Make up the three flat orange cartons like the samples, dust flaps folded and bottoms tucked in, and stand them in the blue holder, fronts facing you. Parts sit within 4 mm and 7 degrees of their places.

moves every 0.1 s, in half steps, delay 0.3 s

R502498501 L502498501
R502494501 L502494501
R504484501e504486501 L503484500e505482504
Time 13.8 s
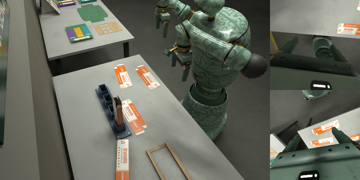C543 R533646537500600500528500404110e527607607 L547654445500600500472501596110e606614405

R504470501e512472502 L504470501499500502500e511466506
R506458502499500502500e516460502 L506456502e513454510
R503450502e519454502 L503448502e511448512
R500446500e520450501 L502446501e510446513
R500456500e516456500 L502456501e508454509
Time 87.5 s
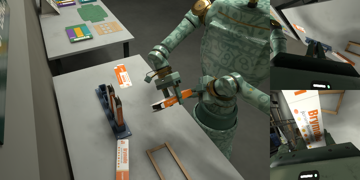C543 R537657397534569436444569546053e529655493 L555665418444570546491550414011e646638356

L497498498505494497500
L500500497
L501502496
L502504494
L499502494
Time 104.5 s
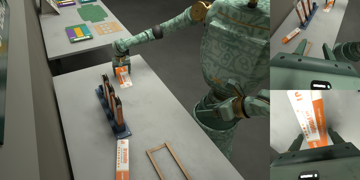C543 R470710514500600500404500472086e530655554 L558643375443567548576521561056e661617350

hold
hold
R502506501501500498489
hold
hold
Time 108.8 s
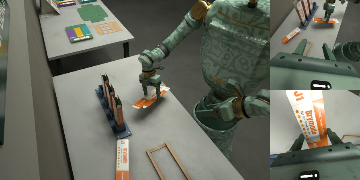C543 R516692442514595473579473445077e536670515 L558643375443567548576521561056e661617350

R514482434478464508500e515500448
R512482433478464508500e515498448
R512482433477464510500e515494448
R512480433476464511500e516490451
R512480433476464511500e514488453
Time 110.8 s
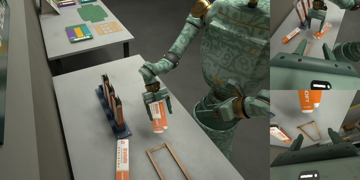C543 R523683403525582449594491532085e543667490 L558643375443567548576521561056e661617350

R493536612534512512500e481512572
R495536613535512510500e478506572
R495534613534514512500e465490582
R494534610533514513500e457476586
R495530600530512511500
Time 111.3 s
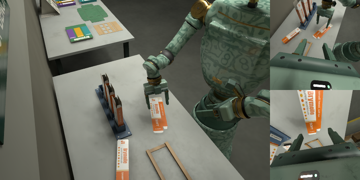C543 R522690427514594470597492521085e539670504 L558643375443567548576521561056e661617350

R495524583524510509500
R497516556518506506500e476476540
R498510534512504504500e477476525
R499504517
hold
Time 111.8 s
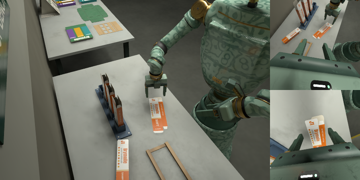C543 R521699453502600495600499508085e532666524 L558643375443567548576521561056e661617350

hold
hold
hold
B503505500
B509512501
B515521502
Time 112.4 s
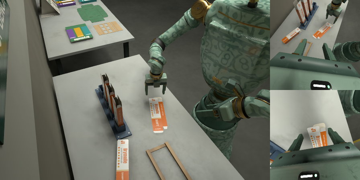C543 R521700458500600500600500506085e529663527 L558643375443567548576521561056e661617350

B520527502
B522529502
B522530502
B519526502
B515521502
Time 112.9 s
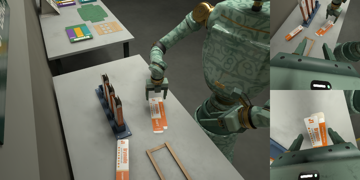C543 R521700444500600500600500507085e529663513 L559643361443567548576521562056e662617336

R500498503 B509513502
hold
hold
hold
hold
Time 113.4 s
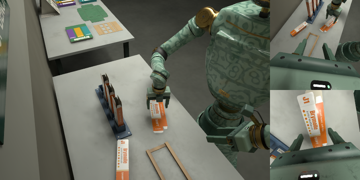C543 R522700431500600500600500508085e530663501 L561643349442566548575521562056e664617325

hold
hold
hold
hold
hold
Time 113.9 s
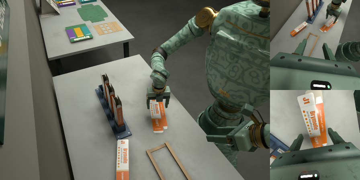C543 R522700432500600500600500508085e530663501 L561643349442567548575521562056e664617325

R501506498
R504516498
R507530495500502500500
R507540495
R507540495500502503500
R504530495500502503500
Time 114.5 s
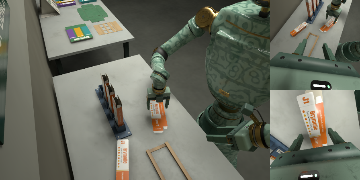C543 R522702432500600500600500507085e531664501 L561643350442567547575521562056e664617325

R502520497
R501514498
R502512501e513510500
R502510501
hold
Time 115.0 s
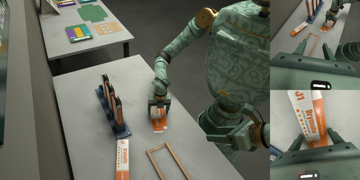C543 R523710430499600500600501506085e535669500 L561643350442567547575521562056e664617325

R502506501500500500490
hold
hold
hold
hold
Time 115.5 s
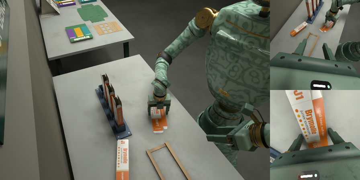C543 R523712430500600500600500506081e537670500 L561643350442567547575521562056e664617325

R500506500502500501497
hold
hold
R500496500
R500488500
R502478494
